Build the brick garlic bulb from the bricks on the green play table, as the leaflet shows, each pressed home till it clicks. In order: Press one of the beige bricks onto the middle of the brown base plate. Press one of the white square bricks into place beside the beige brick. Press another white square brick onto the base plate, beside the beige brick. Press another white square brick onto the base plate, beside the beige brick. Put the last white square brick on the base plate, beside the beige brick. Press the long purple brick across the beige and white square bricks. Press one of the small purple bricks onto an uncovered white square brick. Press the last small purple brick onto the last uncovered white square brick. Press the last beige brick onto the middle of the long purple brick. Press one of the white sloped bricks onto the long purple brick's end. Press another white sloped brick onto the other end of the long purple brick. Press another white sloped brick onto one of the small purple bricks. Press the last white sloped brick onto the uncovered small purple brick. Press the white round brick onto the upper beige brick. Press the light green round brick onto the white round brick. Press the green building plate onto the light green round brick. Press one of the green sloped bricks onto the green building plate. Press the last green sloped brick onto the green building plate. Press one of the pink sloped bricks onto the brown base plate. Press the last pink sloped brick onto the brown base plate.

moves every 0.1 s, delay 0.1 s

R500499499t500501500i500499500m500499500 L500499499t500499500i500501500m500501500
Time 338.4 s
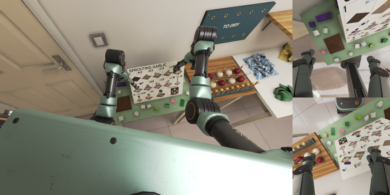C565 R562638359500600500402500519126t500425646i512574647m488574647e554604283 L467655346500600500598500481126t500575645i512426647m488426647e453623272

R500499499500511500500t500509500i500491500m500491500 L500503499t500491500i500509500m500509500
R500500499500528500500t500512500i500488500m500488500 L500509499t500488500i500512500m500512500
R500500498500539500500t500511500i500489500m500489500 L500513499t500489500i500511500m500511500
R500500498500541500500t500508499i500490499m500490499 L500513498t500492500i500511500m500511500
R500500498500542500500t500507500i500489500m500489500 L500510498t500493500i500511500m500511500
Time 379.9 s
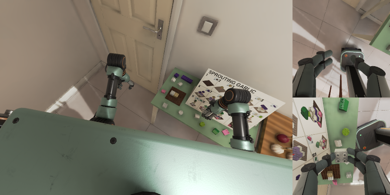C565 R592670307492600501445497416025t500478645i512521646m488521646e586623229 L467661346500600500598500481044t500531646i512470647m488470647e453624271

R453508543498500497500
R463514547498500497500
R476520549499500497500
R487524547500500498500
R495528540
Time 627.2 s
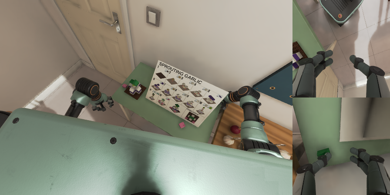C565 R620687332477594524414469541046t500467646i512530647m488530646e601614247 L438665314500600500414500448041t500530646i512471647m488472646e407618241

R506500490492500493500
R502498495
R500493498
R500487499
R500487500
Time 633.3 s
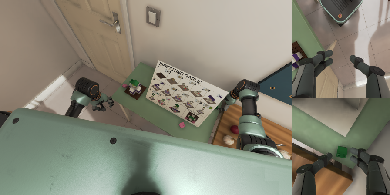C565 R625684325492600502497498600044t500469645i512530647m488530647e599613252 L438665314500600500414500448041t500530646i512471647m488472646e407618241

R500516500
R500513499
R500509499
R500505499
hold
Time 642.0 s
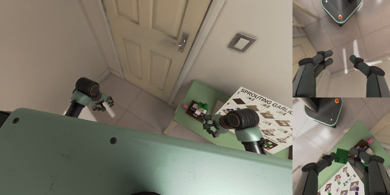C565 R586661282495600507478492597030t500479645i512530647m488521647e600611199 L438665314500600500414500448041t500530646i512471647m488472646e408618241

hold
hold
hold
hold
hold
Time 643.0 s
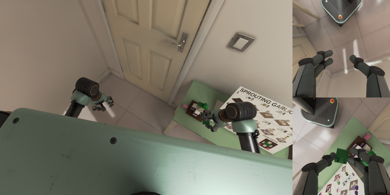C565 R588662292494600507489492599030t500479645i512530647m488521647e593618210 L438665314500600500414500448041t500530646i512471647m488472646e408618242

R507504551499519501500
R506504548500517502500
R506504544500516502500
R505507532500512501500
R503509523500509500500
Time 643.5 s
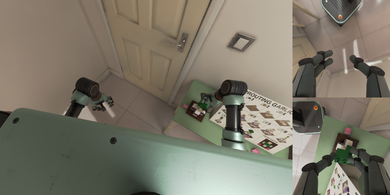C565 R591665317493600506521496598030t500479645i512530647m488521647e584623237 L438665314500600500414500448041t500530646i512471647m488472646e408618241

R501506511501505500500
R501501503
hold
hold
hold
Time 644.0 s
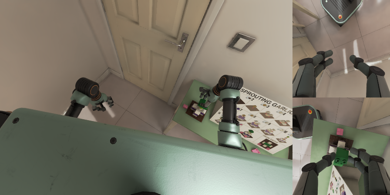C565 R592667324493599507530495595030t500479645i512530647m488521647e582623243 L438665314500600500414500448041t500530646i512471647m488472646e407618241

hold
hold
R501499498
hold
hold
hold
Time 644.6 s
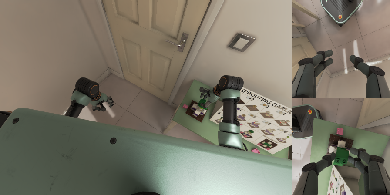C565 R592667324493599507529495595030t500479645i512530647m488521647e582623243 L438665314500600500414500448041t500530646i512471647m488472646e407618241

hold
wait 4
R501504499
R501509498499500501500
R501511498
R501509499
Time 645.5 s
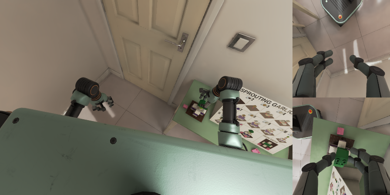C565 R592670323492599506529497596030t500479645i512530647m488521647e582623243 L438665314500600500414500448041t500530646i512471647m488472646e408618241

R501507498
R502504498
R501502498
R500502498
R500502499
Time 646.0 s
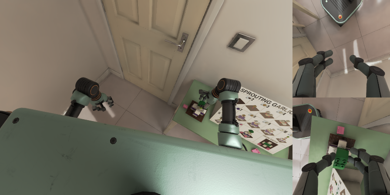C565 R593673323492599506530496595030t500479645i512530647m488521647e582623242 L438665314500600500414500448041t500530646i512471647m488472646e407618241

R500502499
hold
R500500499
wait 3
Rt500501500m500499500
Rt500501500m500499500
Rt500499500i500502500m500501500
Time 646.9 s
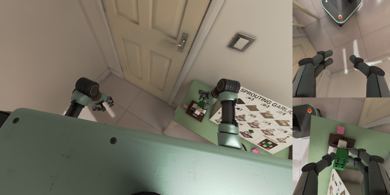C565 R593674323492599506529496595031t500478646i512530647m488522647e582623242 L438665314500600500414500448041t500530646i512471647m488472646e408618241

Rt500497500i500503500m500502500
Rt500496500i500505500m500504500
Ri500502500
Rt500496500i500499500m500505500
Ri500495500
R499496499
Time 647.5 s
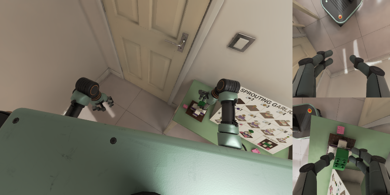C565 R593674323492599506530497595040t500473646i512533647m488527647e582623242 L438665314500600500414500448041t500530646i512471647m488472646e407618241

R499491500t500499500
R498487499500501499500t500499500
R498485497499502498500m500500499
R498488491497507496500
R498493484495513492500
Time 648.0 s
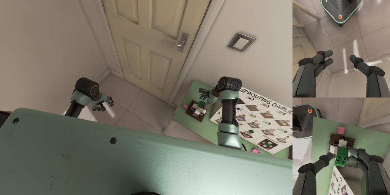C565 R592669322494600505532497595040t500471646i512529647m488528647e582623242 L438665314500600500414500448041t500530646i512471647m488472646e407618241

R497498482493516489500
R497501486492517488500
R498503493493514491500
R499506497496507495500
R501509499
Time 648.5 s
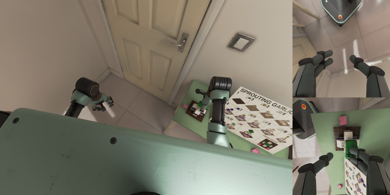C565 R592669316511599493556500583040t500471646i512529647m488528646e572625243 L438665314500600500414500448041t500530646i512471647m488472646e408618241

R501512499
R500513498
R500511497
Ri500503502
Rm500501501
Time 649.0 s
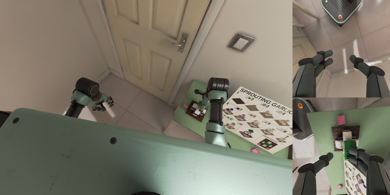C564 R593671317513599495556497583039t500471646i512526645m488527646e571625244 L438665314500600500414500448041t500530646i512471647m488472646e408618242

R500506497i500503503
R500501497i500504504
R500499497i500504503m500502501
Rm500500501
Rm500499500
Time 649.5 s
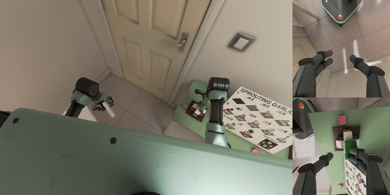C565 R592670316512599493556499583040t500471646i512528647m488529647e570625243 L438665314500600500414500448041t500530646i512471647m488472646e408618241

R501501498m500499500
hold
Ri500503501
hold
R501497499
R501491499
R496488502500499501500i500501500
R487492508500498503500i500498499
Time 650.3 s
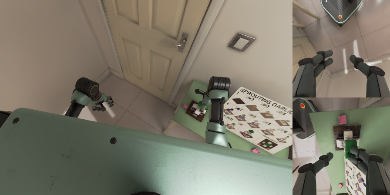C565 R592669316512599493555500583041t500471646i512530648m488528647e571625243 L438665314500600500414500448041t500530646i512471647m488472646e408618241

R478499514500496505500
R472508519500495507500
R473521519500496508500
R478534516499497508500
R486540510498498508500
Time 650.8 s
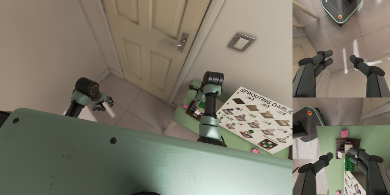C565 R581671324503600493550505586040t500471646i512529647m488528647e565624251 L438665314500600500414500448041t500530646i512471647m488472646e408618241

R492540506498499507500
R497535503499500505500
R499528501500501503500
R500518500
R500508499501500501500
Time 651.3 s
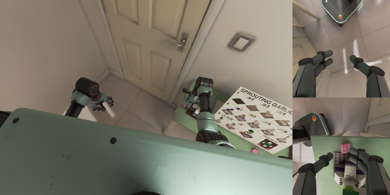C565 R576691328492599489548514587040t500471646i512529647m488528647e566622257 L438665314500600500414500448041t500530646i512471647m488472646e407618241

hold
hold
R500499499500500500500
hold
R500499499
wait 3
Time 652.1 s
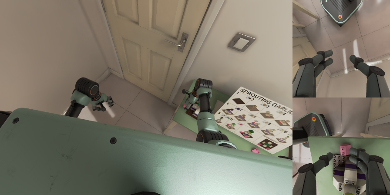C565 R576694328491599489548514587040t500471646i512529647m488528647e566622257 L438665314500600500414500448041t500530646i512471647m488472646e408618241

R500506499
R500512499
R500512500
R499509500
R498505496
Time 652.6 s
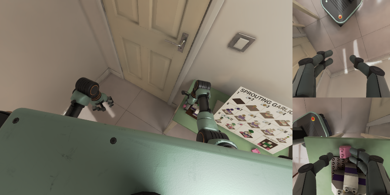C565 R576698328491599489548514587040t500471646i512529647m488528647e566621258 L438665314500600500414500448041t500530646i512471647m488472646e408618241

R496501493
R493499488500501500500
R490499484
R488499480499501500500
R486499477498501501500
